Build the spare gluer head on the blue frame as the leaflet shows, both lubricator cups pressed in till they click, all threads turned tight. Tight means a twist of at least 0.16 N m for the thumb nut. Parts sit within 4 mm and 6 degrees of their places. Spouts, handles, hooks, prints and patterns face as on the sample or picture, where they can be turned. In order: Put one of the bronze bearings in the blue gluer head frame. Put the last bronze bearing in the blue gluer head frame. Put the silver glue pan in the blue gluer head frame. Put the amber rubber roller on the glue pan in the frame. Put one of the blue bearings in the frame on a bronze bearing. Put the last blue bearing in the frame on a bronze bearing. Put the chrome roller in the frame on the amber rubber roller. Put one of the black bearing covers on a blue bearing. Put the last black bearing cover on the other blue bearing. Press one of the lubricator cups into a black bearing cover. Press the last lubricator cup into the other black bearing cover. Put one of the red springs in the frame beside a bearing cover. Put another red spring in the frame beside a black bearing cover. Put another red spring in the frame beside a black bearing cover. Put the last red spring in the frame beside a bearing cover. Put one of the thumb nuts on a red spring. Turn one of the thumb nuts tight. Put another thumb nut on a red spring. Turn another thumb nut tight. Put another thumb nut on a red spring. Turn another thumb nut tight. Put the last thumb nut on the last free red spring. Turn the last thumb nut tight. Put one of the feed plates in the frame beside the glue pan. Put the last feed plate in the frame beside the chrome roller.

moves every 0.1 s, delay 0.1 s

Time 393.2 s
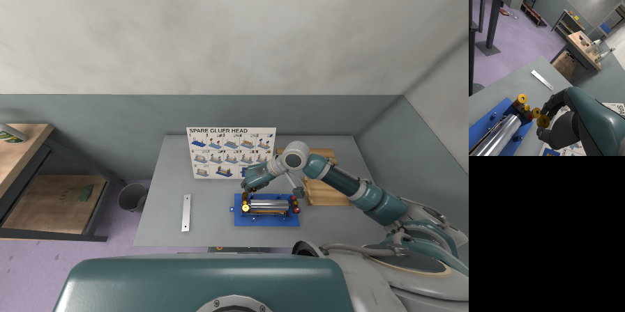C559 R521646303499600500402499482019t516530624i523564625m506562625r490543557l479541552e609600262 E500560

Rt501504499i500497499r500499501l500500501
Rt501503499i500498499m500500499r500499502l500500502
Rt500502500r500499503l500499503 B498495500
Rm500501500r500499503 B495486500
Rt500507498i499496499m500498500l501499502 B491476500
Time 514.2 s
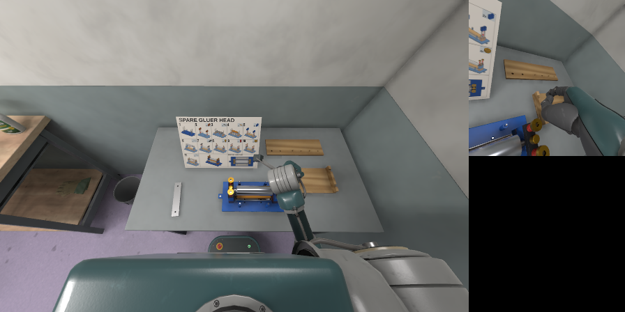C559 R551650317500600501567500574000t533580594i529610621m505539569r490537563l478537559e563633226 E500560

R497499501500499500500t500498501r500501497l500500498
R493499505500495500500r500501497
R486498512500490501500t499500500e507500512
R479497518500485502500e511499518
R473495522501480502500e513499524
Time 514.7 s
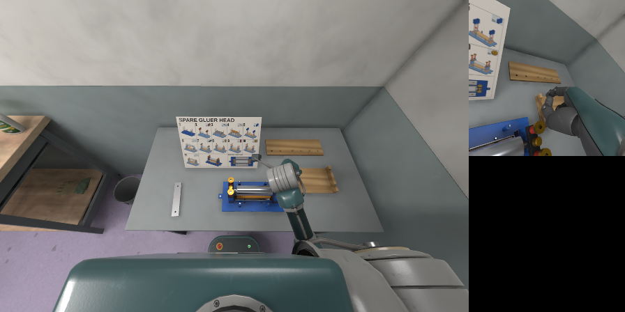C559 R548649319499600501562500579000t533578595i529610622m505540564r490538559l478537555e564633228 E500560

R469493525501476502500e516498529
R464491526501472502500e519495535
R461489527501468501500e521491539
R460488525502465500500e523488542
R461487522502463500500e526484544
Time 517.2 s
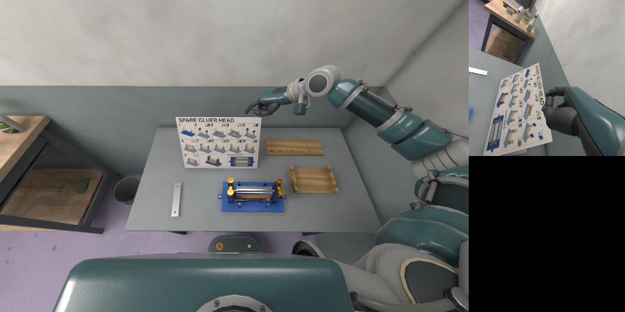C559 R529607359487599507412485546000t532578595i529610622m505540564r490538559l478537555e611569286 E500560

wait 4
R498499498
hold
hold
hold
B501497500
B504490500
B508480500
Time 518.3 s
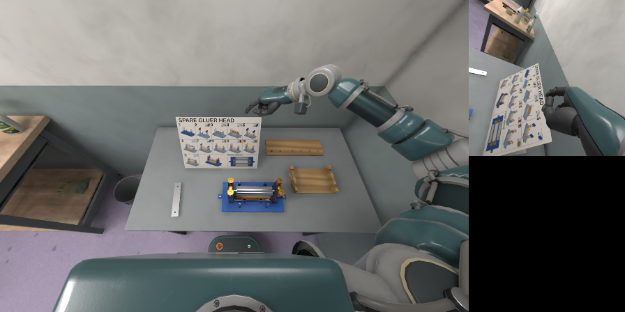C559 R529607359487599507412485546000t532578595i529610622m505540564r490538559l478537555e612569286 E500560

B511471500
B514463500
B516457500
B518454500
B518454500
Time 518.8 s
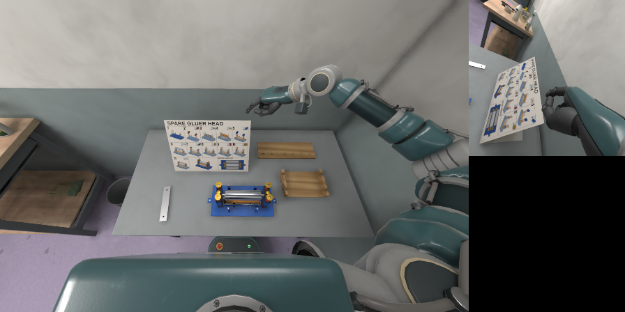C559 R530607359487599507412485546000t532578595i529610622m505540564r490538559l478537555e612569286 E500560

B517457500
B515462500
B512468500
B509476500
B505486500
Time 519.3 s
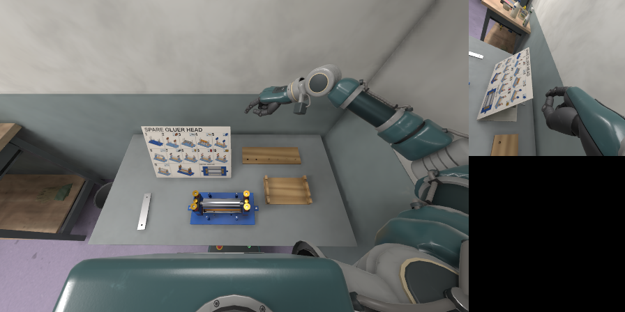C559 R528607359486599507412485546000t532578595i529610622m505540564r490538559l478537555e612569286 E500560

hold
hold
hold
hold
hold
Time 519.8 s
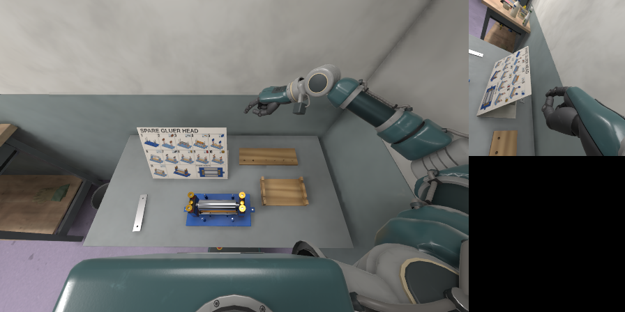C559 R528607359487599507412485546000t532578595i529610622m505540564r490538559l478537555e612569287 E500560

hold
hold
hold
hold
R499500499
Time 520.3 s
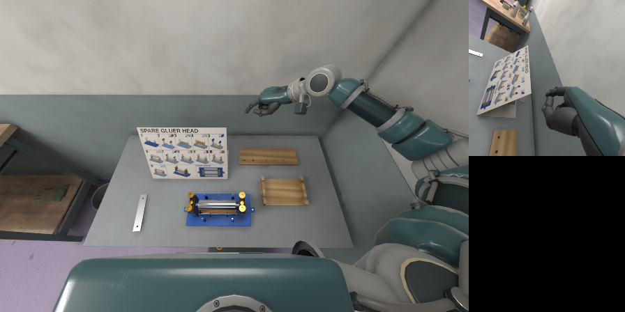C559 R529607359487599507412485546000t532578595i529610622m505540564r490538559l478537555e611569286 E500560

R499503499e500504499
R499507499e500508499
R499512498e500513500
R499517499e501518500
R499521499e500522500
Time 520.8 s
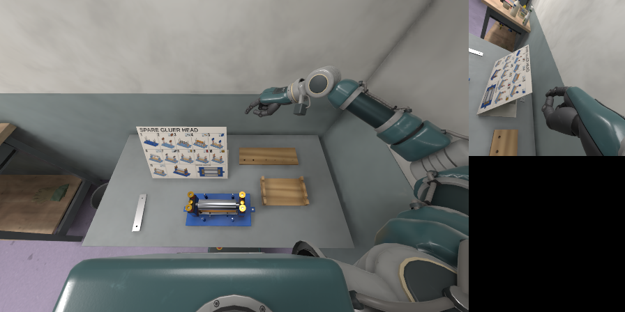C559 R529607359487599507412485546000t532578595i529610622m505540564r490538559l478537555e612570286 E500560

R499525499e500523499
R498525498e500522499
R498522498e500521499
R499516499e500519500
R499517499e500519500
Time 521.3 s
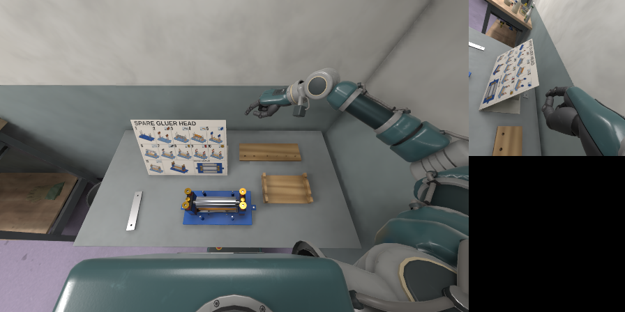C559 R529609359487599507412485546000t532578595i529610622m505540564r490538559l478537555e611570286 E500560

R499518499e500519500
R499519499e500519500
R499518499e500520500
R499520499e500521500
R499520498e500521500
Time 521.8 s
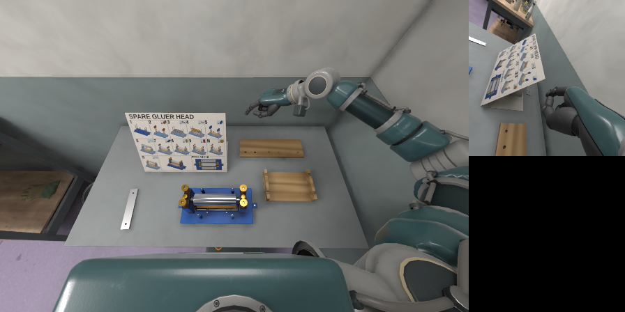C559 R529609359487599507412485546000t532578595i529610622m505540564r490538559l478537555e612570286 E500560

R499521499e500522500
R499522499e500523500
R499522499e500524500
R499522499e500523500
R499521499e500523500
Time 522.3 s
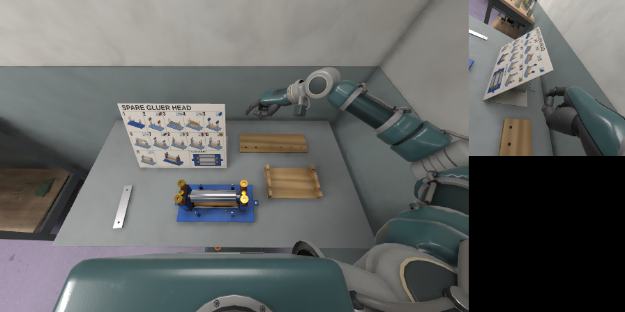C559 R529608359487599507412485546000t532578595i529610622m505540564r490538559l478537555e612571286 E500560

R499522499e500523500
R498523498e500524500
R498523498e500524500
R499523499e500524499
R499520499e500521500
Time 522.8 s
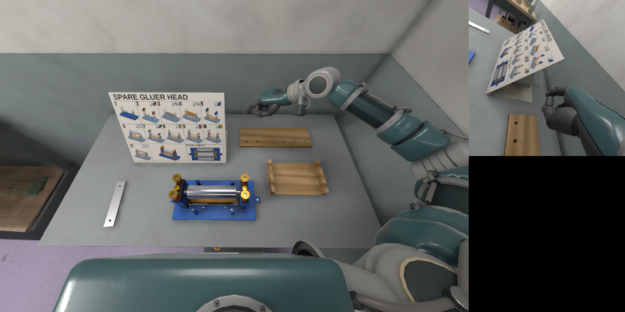C559 R529608359487599507412485546000t532578595i529610622m505540564r490538559l478537555e612571286 E500560

R499519499e500521500
R499518499e500521500
R499516499e500520500
R499511499e500515500
R499505499e500507501
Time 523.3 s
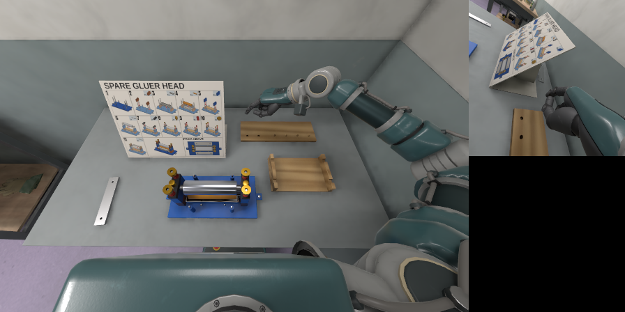C559 R529608359487599507412485546000t532578595i529610622m505540564r490538559l478537555e612569286 E500560

Re500503500
hold
hold
hold
R492505503500499501500
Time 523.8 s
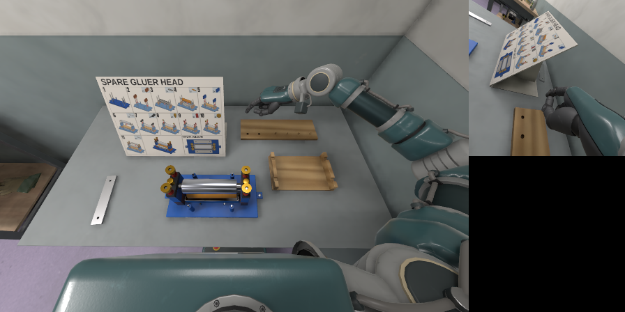C559 R529607359487599507412485546000t532578595i529610622m505540564r490538559l478537555e612569286 E500560

R484509508501498501500
R474515515501496502500
R468519519502495503500
R464522521502495504500
R463522522502495504500
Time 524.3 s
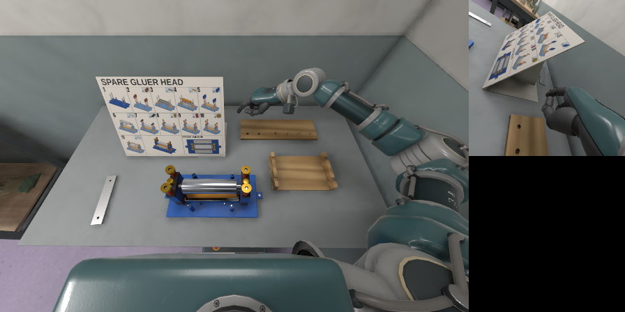C559 R520612365483598507411482541000t532578595i529610622m505540564r490538559l478537555e605574293 E500560

R463522522502495504500
R463522522503495504500e465516521
R463522522503495504500e463515520
R463521522502495504500
R463521521502495504500
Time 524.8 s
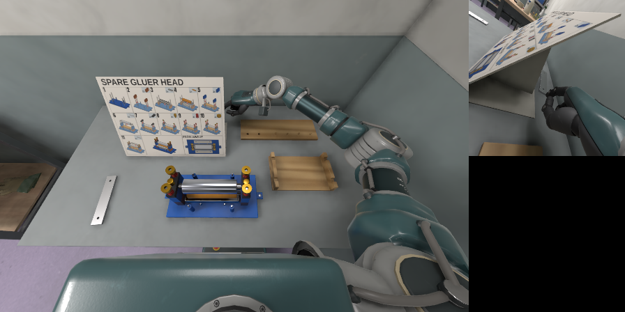C559 R501624377475597508409474532000t532578595i529610622m505540564r490538559l478537555e587583304 E500560

R465520521502495504500
R472517516501496503500
R480512511501497502500
R490505505
hold
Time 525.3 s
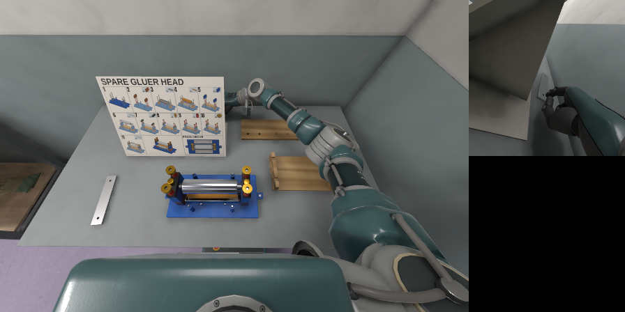C559 R485633386469595507408468524000t532578595i529610622m505540564r490538559l478537555e566589311 E500560

R499499499
hold
hold
R497501500
R494502501
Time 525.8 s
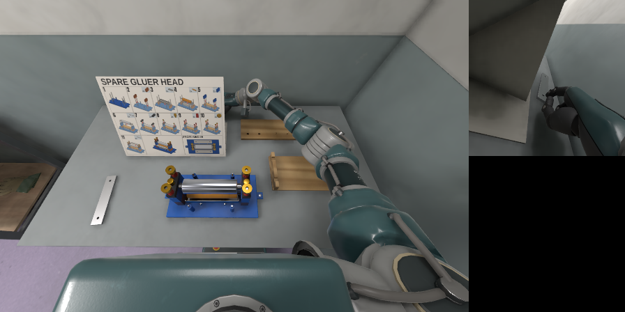C559 R484634387469595508408468523000t532578595i529610622m505540564r490538559l478537555e565589311 E500560

R490504502
R487505502501499500500
R487506502
R490506501
R494506500
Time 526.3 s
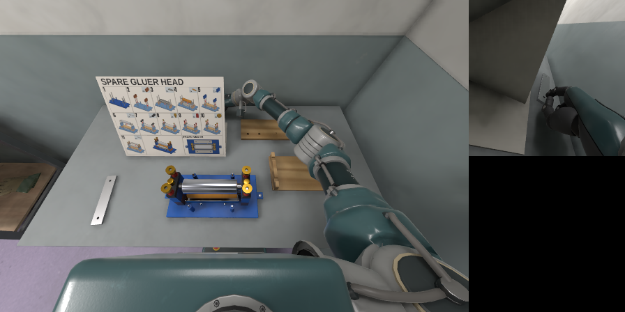C559 R479636388468595508408467522000t532578595i529610622m505540564r490538559l478537555e559590312 E500560

R497506500
R499505499
R499503499
hold
R499501499i500500499
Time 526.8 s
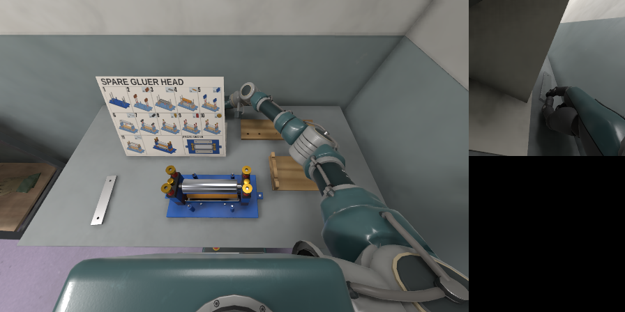C559 R478639389468594508408467522000t532578595i529611621m505540564r490538559l478537555e556591312 E500560

hold
Ri500499500
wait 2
R502500499
R506500499i499498501
R511500499500499499500
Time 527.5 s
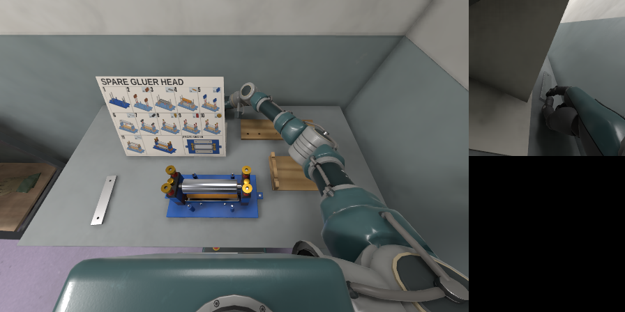C559 R478639389468594508408467522000t532578595i529611621m505540564r490538559l478537555e556591312 E500560

R515500499
R518500499500499499500i500496502
R521500499e511496500
R523500499500499499500
R524499500500499499500
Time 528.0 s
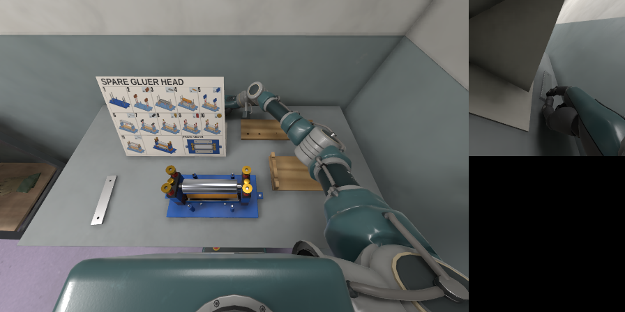C559 R486639389469595508408468521000t532578595i529612621m505540564r490538559l478537555e561591312 E500560

R523500500499499499500
R523500500499499499500i499496502
R522500499500499499500
R523500499500499499500i499495501
R523500499500499499500
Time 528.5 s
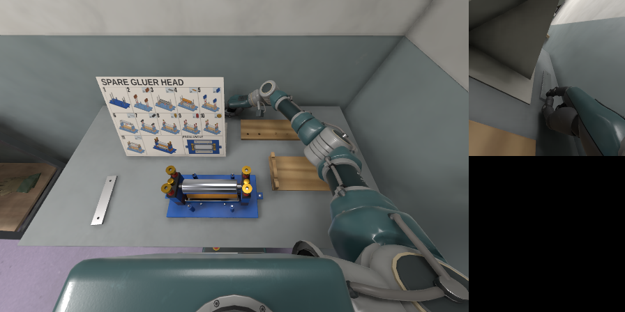C559 R499639390469595507407469519000t532578595i529611621m505540564r490538559l478537555e567590310 E500560

R522500500500499499500
R520500500500499498500
R517500500
R512500499500499499500
R508500499i500496502
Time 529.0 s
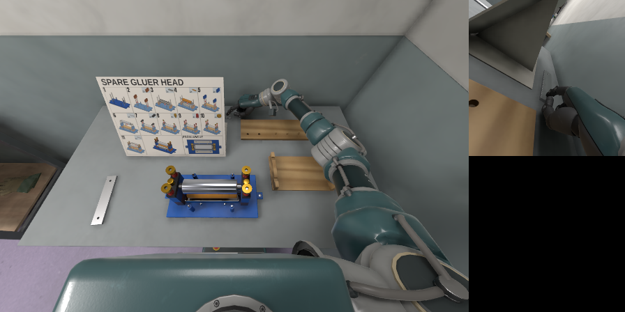C559 R510639390470595506406470518000t532578595i529610621m505540564r490538559l478537555e572589309 E500560

hold
hold
hold
hold
hold
R502501499
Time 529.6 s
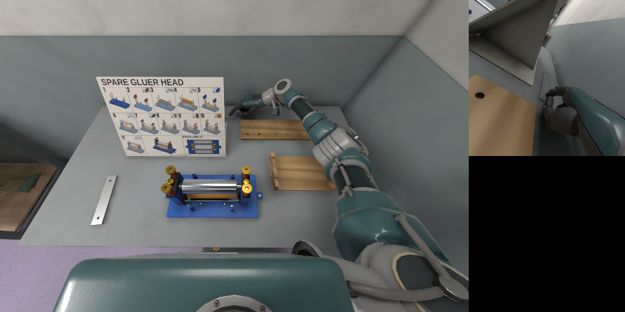C559 R512639390470595506406470517000t532578595i529609622m505540564r490538559l478537555e572589309 E500560

R506501499501500499500i500497501
R511501499502500498500
R515500498503500498500
R519500498504500498500e514498496
R521500499504500499500
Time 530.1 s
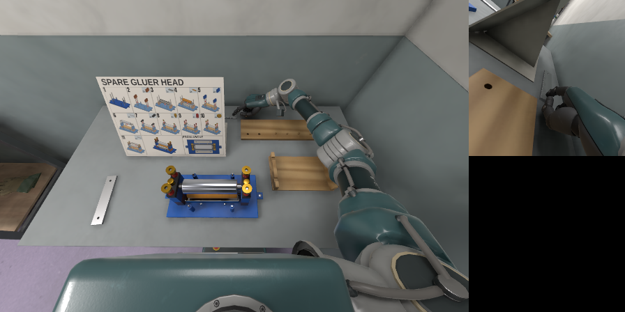C559 R518639390471595509406470516000t532578595i529611621m505540564r490538559l478537555e575589308 E500560

R521499499504500498500i499495501
R520500499504500498500
R520500499504500498500
R518500499504500499500i499496502
R516499500504500499500i499495502
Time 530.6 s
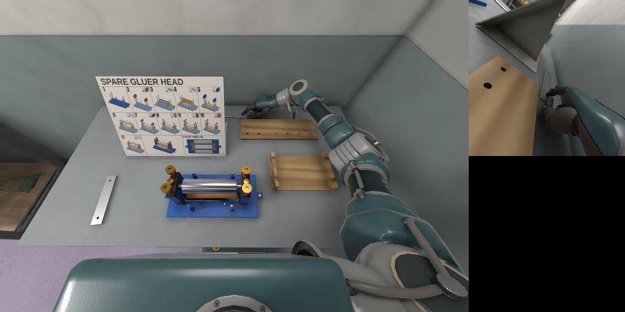C559 R529638391473595516405471514000t532578595i529610621m505540564r490538559l478537555e582588305 E500560

R513500501503500498500i500495502
R510500502503500498500i500496501
R509500503503500498500
R508500504
R508500505503499498500
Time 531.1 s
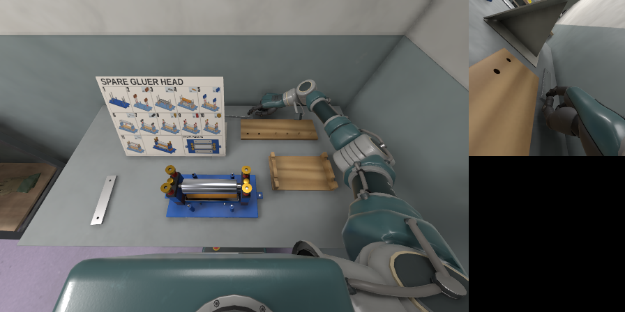C559 R535638393474594521405471512000t532578595i529610621m505540564r490538559l478537555e584588303 E500560

R506500506i500496502
R505500506503500498500
R503500506
R501500504502500499500
Ri499495502
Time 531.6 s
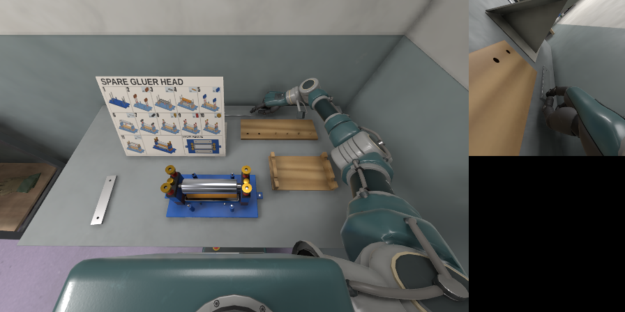C559 R538637396475594524405472511000t532578595i529610621m505540564r490538559l478537555e583587305 E500560

hold
hold
R499496499499501499500i498495501
R498491499499502498500
R496483497497505497500
R493477494494508496500i500502500e515487496
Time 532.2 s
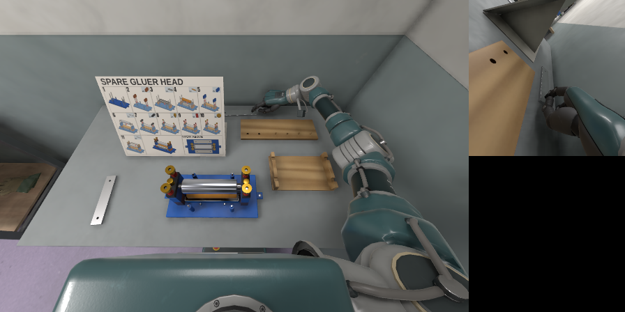C559 R538634395478595523404474514000t532578595i528605622m505540564r490538559l478537555e585586304 E500560

R491478491492512496500i501504499e517485496
R490483490490514496500
R490487490489514496500i501502499
R490487491490513497500
R492491492491511497500
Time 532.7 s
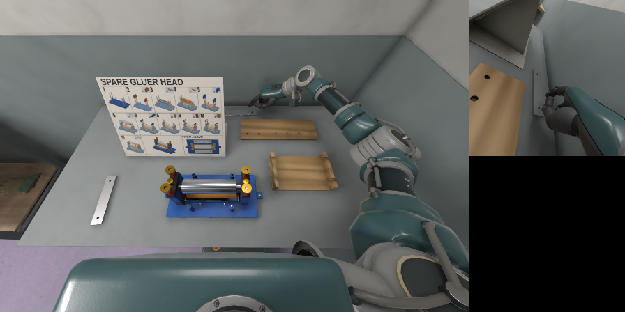C559 R534627391488599512408485537000t532578595i529609621m505540564r490538559l478537555e591580303 E500560

R494493494494508498500
R497497496497504499500
R499498498499501500500
hold
hold
